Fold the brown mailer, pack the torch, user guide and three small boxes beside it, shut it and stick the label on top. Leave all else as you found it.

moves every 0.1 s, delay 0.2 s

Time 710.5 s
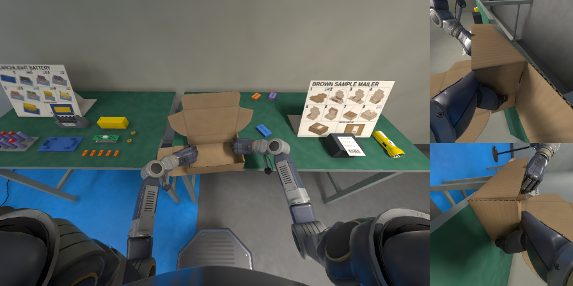C554 R534652359492572568401500488005t514537624i521558625m504558625r487558622l473558609e578628257 L473651349493557582400500492000t516460624i521448625m506449624r488450621l473452608e452632232 E500553

R502523500t502510497m501497499 Lt507466482
R502523500
hold
hold
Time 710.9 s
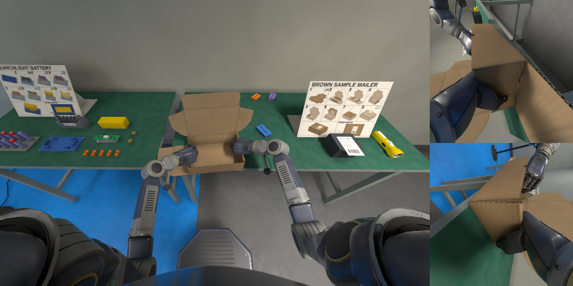C554 R535654360494574567400500490005t512537624i521558625m504558625r487558622l472558609e579628259 L473651350493557582400500491000t516460624i521449625m506449624r488450621l473452608e453632234 E500553

hold
R501513502
R501505502505497501500
R501498503505497504500
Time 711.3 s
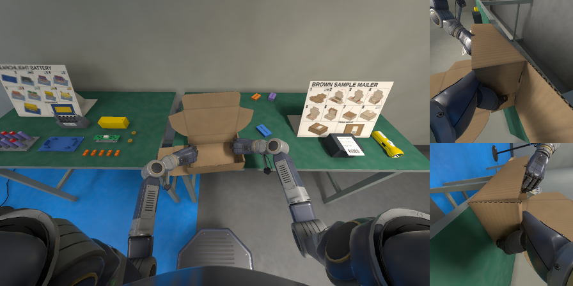C554 R535653360494575566401501490005t512537624i521558625m504558625r487558622l472558609e580628259 L473651350493557582400500491000t516460624i521448625m506449624r488450621l473452608e453632234 E500553

R501493503504497508500
R502490502503498511500
R502488501502500513500t499511497
R502492500502500510500
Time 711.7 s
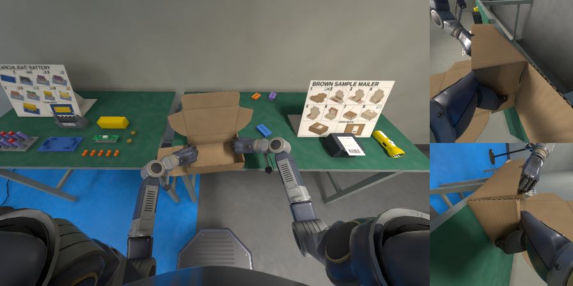C554 R534651359486573566401493487006t516536625i521557625m504558625r487559622l473559610e579628258 L473651349493557582400500492000t516460624i521448625m506449624r488450621l473452608e452632232 E500553

R502496500t497512496m500498499
Rm500499500
hold
hold
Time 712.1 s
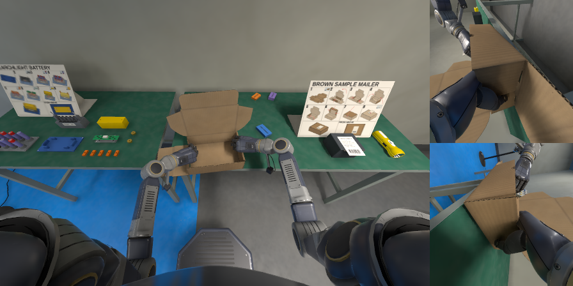C554 R534649359481572566402486487007t515535625i521556624m504557626r487559622l474561610e579628258 L473651349493556582400500492000t516460624i521448625m506449624r488450621l473452608e452632232 E500553

R502501500l498496499
R502505500t496513495
R502506500
R501506500t496512496l499496499
R500506500
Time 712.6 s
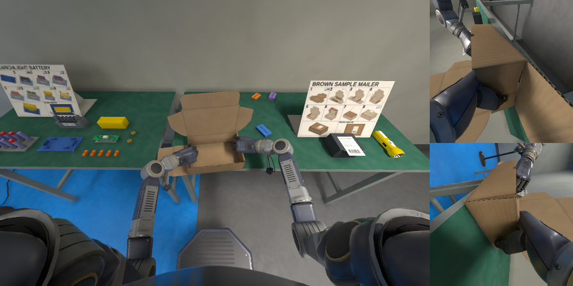C554 R534652359481572566402485487006t514536625i521556624m504557626r487559622l473561610e578628257 L473651349493557582400500492000t516460624i521448625m506449624r488450621l473452608e452632232 E500553

R500508500
R501510500
R501512500
R501513500t503512496m500497498
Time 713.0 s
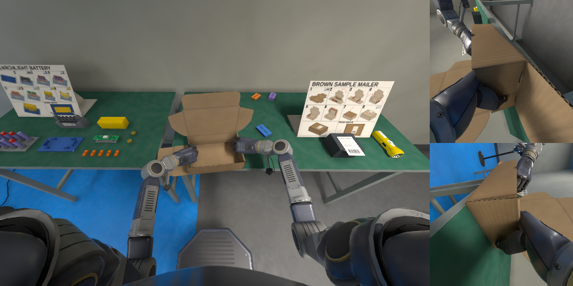C554 R534652360480572566402485488006t513535624i521556624m504557626r487559622l473561610e579628258 L473651349493557582400500491000t516460624i521449625m506449624r488450621l473452608e453632233 E500553

hold
hold
R500509501503499499500t503510497m500498499 Lt507472487i498523488m498508497l500499501
R500507501504499497500l500497499 Lt506479492i499518492m498505498r500501500
R500504501504499497500t502509498i500501500 L500508501t505484495i499514494m499503499
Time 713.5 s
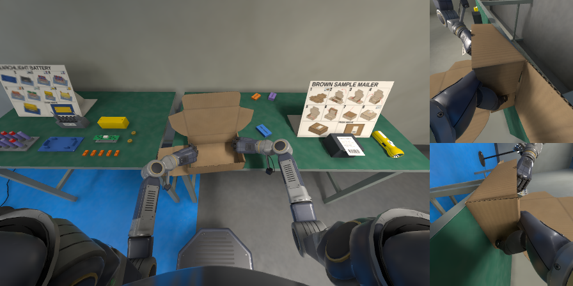C554 R534652360482573565402486488006t513536624i521556624m504557625r487559622l472561610e579628259 L473651350493557582400500491000t516460624i521449625m506449624r488450621l473452608e453632233 E500553

R500502501503500497500t501508498 L499508502t504487495i499512495m500501499
R500502501503500498500t501507498 L498508503t503489497i500510496m500500499
Ri500499499l500498500 L497509504t502491497i500508497
L497509505t502492498
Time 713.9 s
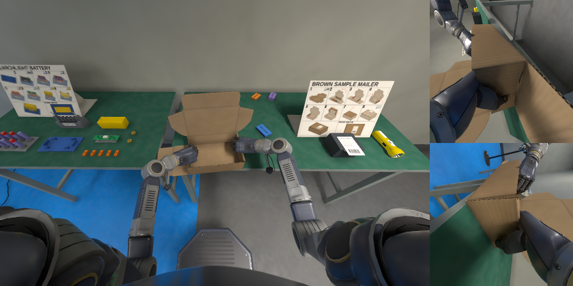C554 R534652360485573566401491487006t514537624i521558625m504558625r487559622l473560609e579628259 L473651350493557582400500492000t516461624i520448626m504449625r488450621l473451609e453632233 E500553

Rt500506498 L497509506i500507497r500500501
R500505501i500499500 Lt501493498m500500501
R500509501 Lt501493498i499506498m500499501r500501500
R500512500l499498499 Lt500494498i499506498r500502499
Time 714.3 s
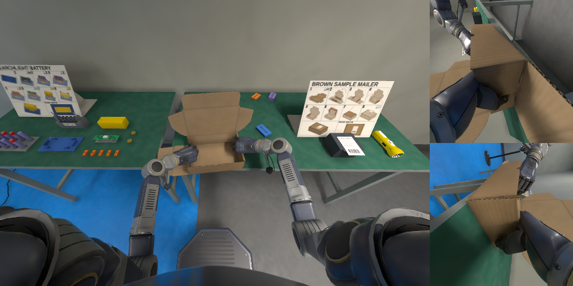C554 R534652360484573567401491486006t515536624i521558624m504558625r487559622l473560610e579628259 L473651350494557582400500492000t516462625i522448626m504448624r488450622l473451609e453632234 E500553

R500514500 Lm500501499
R500514501
R500514501
hold
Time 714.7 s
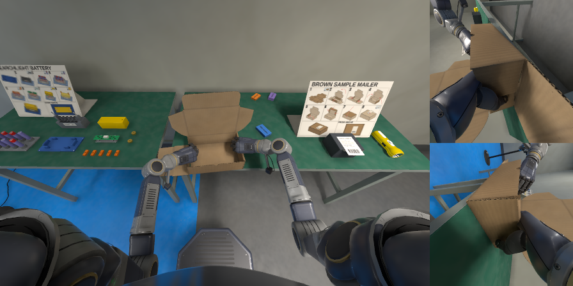C554 R534653360485574566401491487006t513536624i521558624m504558625r487559622l472560609e579628260 L473652351493557582400500492000t516462624i521448626m504448625r487450622l472451609e453632235 E500553

hold
R500501502500500500500 Lt500495499
hold
hold
Lt500494498i500505498
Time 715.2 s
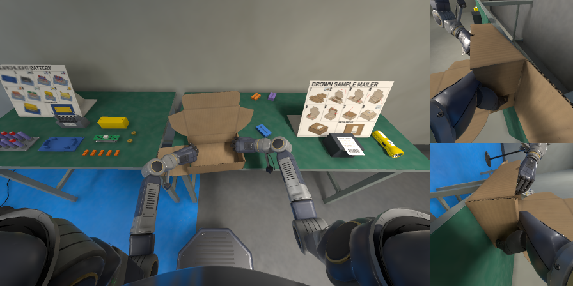C554 R534652360485575564401491487006t514536624i521558624m504558625r487559622l472560609e579627260 L473652351493558581400500492000t516463625i521448626m504448624r487451622l472451609e453632235 E500553

hold
R499500500500500500500
hold
hold
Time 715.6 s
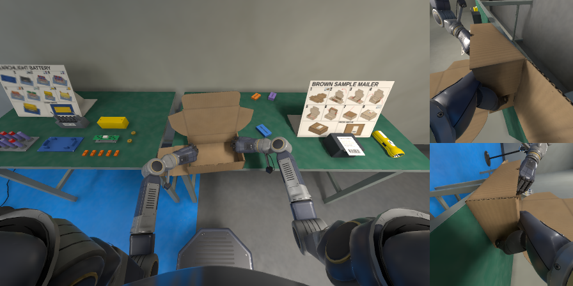C554 R534652360485575565401491487006t514536624i521558624m504558625r487559622l472560609e579627260 L473652351493558581400500492000t516463625i522448625m504448624r487451622l472451609e453632235 E500553

hold
Rt501505499i499500500m500499500r500499500l500499500
R500500500t500502500i500501500l500499500
Rt500499500m500501500r500501500l500501500
Rt500498500i501502500m500502500r500502500l500502500
Rt500498499i500502500m500503499r500503500l500503500 Lt499494498l502501500
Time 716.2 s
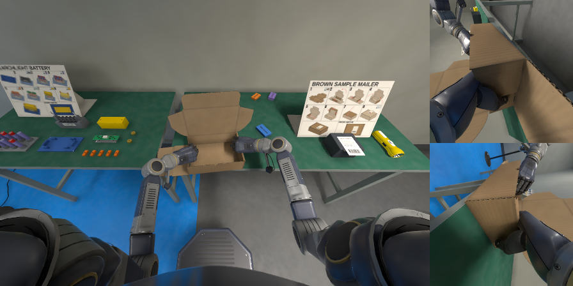C554 R534652360485575565401491487008t514535625i521558624m504558625r487559622l472560609e579627259 L473652351493558581400500492000t516463625i522448625m504448624r487451622l472451609e453632235 E500553

hold
Rt500499500
hold
Rm500499500
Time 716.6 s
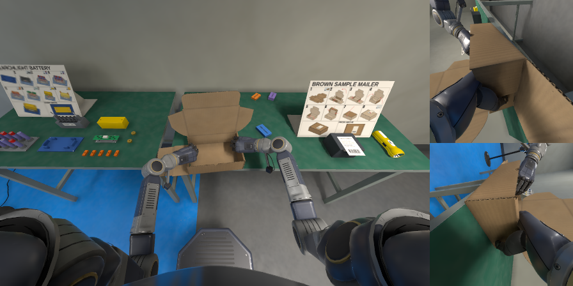C554 R534652360485575565401491487014t514533624i521561625m504562625r487562622l472563609e579627259 L473652351493558581400500492000t516463624i522449625m504448624r487451622l473451610e453632235 E500553

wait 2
Rm500498500
Ri500498500
hold
Lr500500501l500501499
Ri500498499
hold
R500502500 Lt500494498r500503499l501500500
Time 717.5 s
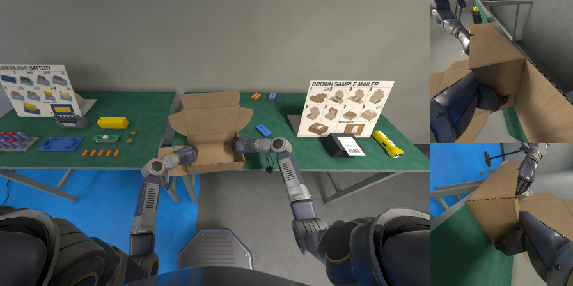C554 R534652360485575565401491487013t514533624i521560625m504561625r487562622l472563609e579627259 L473652351493558581400500492000t516463624i522449625m504448624r487450623l473452609e453632235 E500553

R500509500502500500500
R500517499504500500500
R501518499504500499500
R501518499503499499500t501504500i500503501m500496500r500495499l500496500
